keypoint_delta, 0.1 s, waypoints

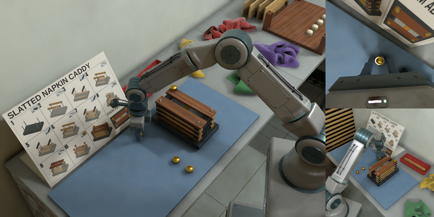R -90 1061 866, -1 100 -1, 9 1 100, 39. Base. Camera 1091, 0 73 68, 100 0 0

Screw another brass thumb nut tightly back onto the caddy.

R500500500503500538497499461 B500500500
